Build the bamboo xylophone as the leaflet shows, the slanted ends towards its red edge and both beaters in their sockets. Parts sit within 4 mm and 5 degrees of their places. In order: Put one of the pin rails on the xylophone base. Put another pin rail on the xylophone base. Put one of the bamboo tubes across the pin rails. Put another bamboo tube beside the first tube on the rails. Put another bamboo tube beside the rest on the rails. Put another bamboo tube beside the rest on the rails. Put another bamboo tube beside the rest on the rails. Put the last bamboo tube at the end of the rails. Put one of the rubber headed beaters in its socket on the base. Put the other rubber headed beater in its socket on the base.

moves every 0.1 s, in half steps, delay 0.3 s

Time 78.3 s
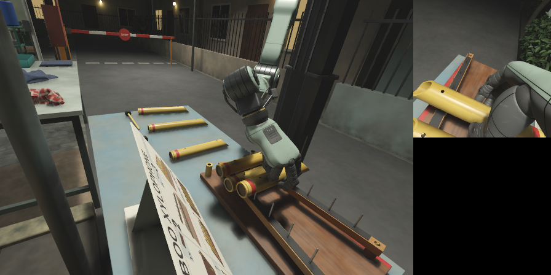C528 R554583353522596518550505413035t519528649i531581650m508582650r487552568e559538443

R501510501
R500510500
R500510500
R500510500
R500510500
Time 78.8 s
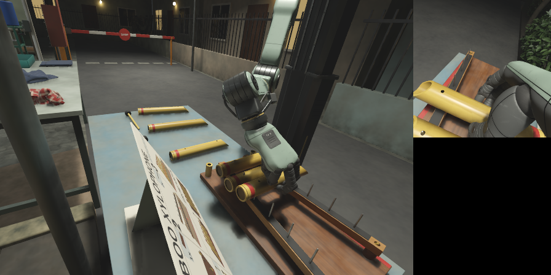C528 R554586353522596518550505413035t519528649i531581650m508582650r487552568e559538444

R500510500
R500510500
R500510500
R499510501
R499510501
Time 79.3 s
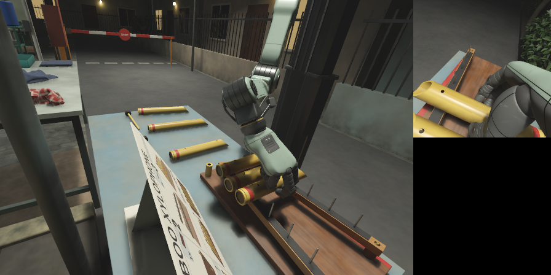C528 R554589353522596518550505413035t519528649i531581650m508582650r487552568e559538444

hold
hold
hold
Rt502512498i499494499m500494498
Rt500501500i500499500m500499500
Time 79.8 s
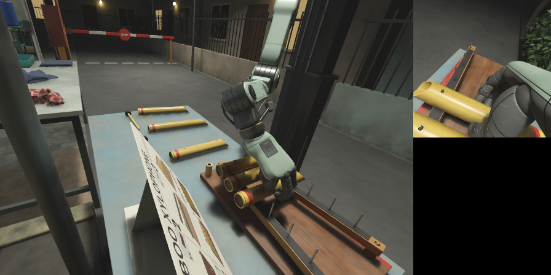C528 R554592353522596518550505413035t519528649i531581650m508582650r487552568e559538444

Rt500499500i500501500m500501500
hold
R500502500t500500499i500501500m500501500
Rt500499500i500501500m500501500
Rt500496500i500504500m500504500
hold
Rt500496500i500502500m500502500
Rt500495500
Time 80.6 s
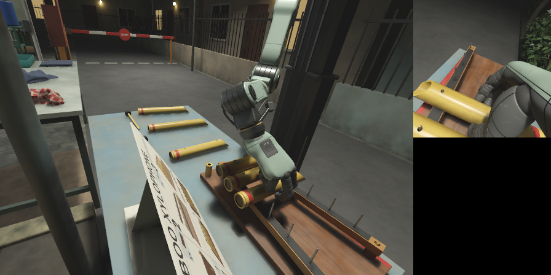C528 R554592353522596518550505413039t520526648i531584650m509584650r487552568e559538444

R500490503
R500470503
R498450504t499496501
R494434505496500501500t500500501i500501500m500501500r500499503
R483434517490498506500t500503500r500498506
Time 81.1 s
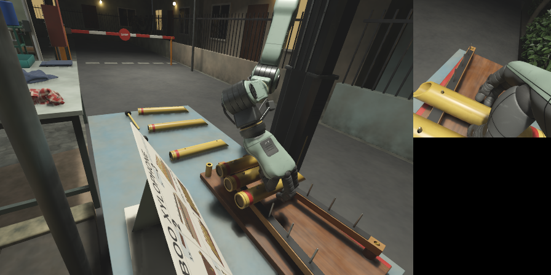C528 R554590353522596518550505413045t520523648i531586650m509587650r487552568e559538444

R468448539479498513500t500504500r500499506
R456462556472498517500r500499506
R444480572468498521500t500502500r500498505
R433498584465496526500r500498505
R431516591470496527500
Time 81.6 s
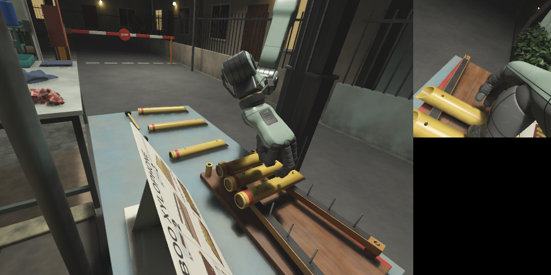C528 R548575358515599506550498413045t519523649i531587650m509588650r487551574e560541449

R434526591479496524500
R435532590488498519500
R436536587496498514500
R437540588502498511500
R441540590506500510500
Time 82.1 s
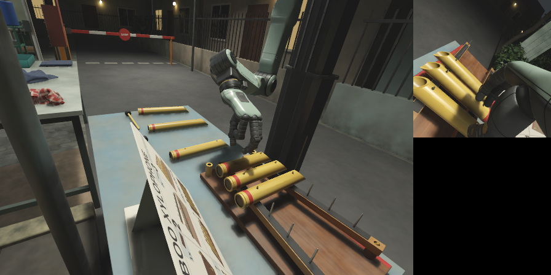C528 R530577381493598479554486417044t520524649i531587650m509588650r487548579e568549474

R445542592509502510500
R448542592510502515500
R454544592509502519500
R458544588509502525500
R468540572507502523500
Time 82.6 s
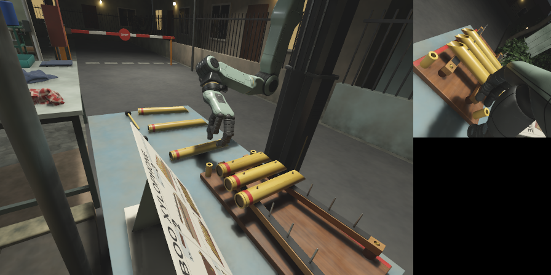C528 R513587405483597481556494417044t520524649i531587650m509588650r487548580e573550483

R477534553506502519500
R487524530504502513500
hold
hold
hold
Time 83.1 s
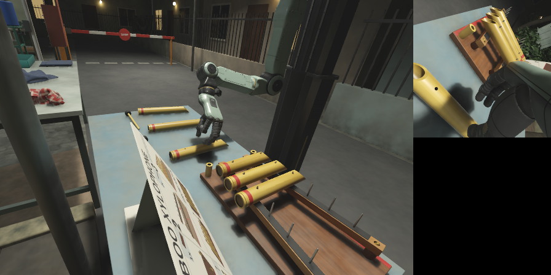C528 R504597425465593486554508416044t520524649i531587650m509588650r487548580e581551488

R500522500
R499542501500502500500
R500546503
R501542501
R500532500
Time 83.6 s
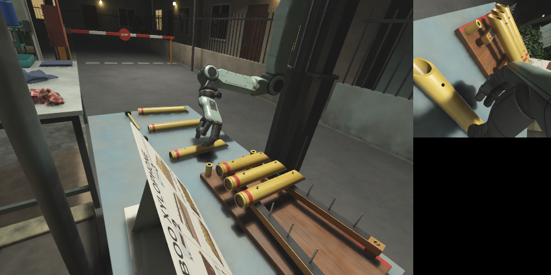C528 R503601425464592487554509416044t520524649i531587650m509588650r487548580e582551489

R500522500
R500512500
hold
hold
Rt500502500i500497500m499498500
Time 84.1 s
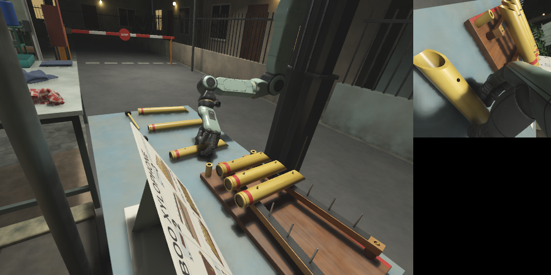C528 R503610425464592487553509416044t520524649i531587650m509588650r487548580e583551489

Rt500505500i500494500m499494500
Rt500505500i500494500
Rt500500499i500494500m500495500
Rt500504499i499497499m500498499
Rt501513497i499494498m500496498r500500498
Rt502522495i499492497m500493497r500500496
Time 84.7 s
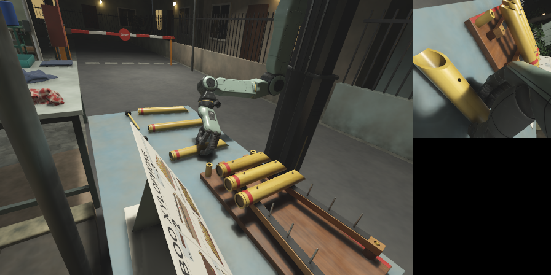C528 R503610425464592487553509416037t520527649i531583651m508583650r487548580e583551489

Rt502523495i499490497m500492497
Rt502521495m500491497r500500496
Rr500500497
Rr500500497
Rr500501497
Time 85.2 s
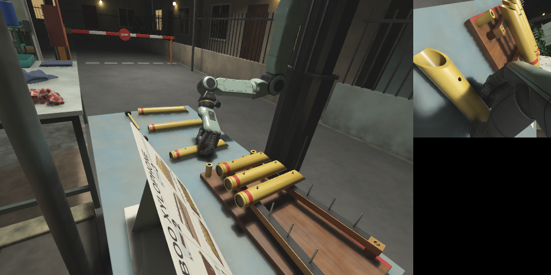C528 R503610425464592487553509416035t520529648i531582650m508582649r487548576e583551489

hold
R500496500r500501497
R500476500
R503454497i498489498r500501497
R512430489500498500500
